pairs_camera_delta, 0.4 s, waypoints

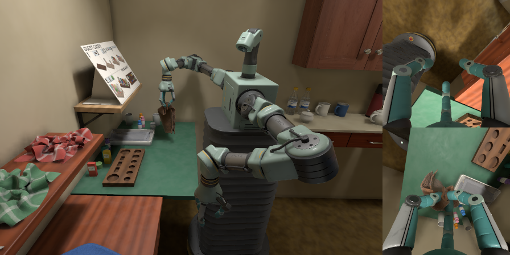R -159 -141 1310, -8 93 36, -99 -12 7, 8, tips 0 -15 144, 12 2 143, -2 8 141. L 55 315 761, -3 90 43, -44 37 -82, 60, tips 0 38 146, 33 -19 146, -33 -19 146. Base. Camera 1511, 4 -90 -43

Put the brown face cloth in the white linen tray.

R: position x=-4 y=-4 z=+12 rotation rx=-2.2 ry=+16.9 rz=+11.3 grip=-3 thumb thumb_x=+0 thumb_y=+18 thumb_z=-10 index index_x=-24 index_y=-8 index_z=-15 middle middle_x=+14 middle_y=-15 middle_z=-14 | L: position x=+0 y=+0 z=+0 rotation rx=+0.0 ry=+0.0 rz=+0.0 grip=-1 thumb thumb_x=+0 thumb_y=+0 thumb_z=+0 index index_x=+0 index_y=+0 index_z=+0 middle middle_x=+0 middle_y=+0 middle_z=+0
